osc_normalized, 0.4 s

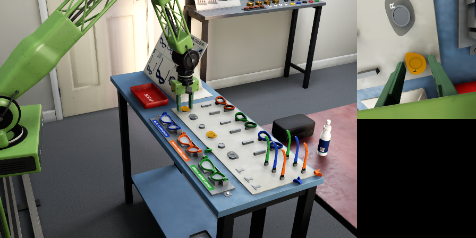R 774 248 865, 0 0 -100, -98 -18 0, 46. Base. Camera 342 -1297 1705, 22 85 -49, 97 -25 1

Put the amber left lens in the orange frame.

[0.000, 0.000, 0.004, 0.012, -0.006, 0.000, 0.40, 0.000, 0.000, 0.000]
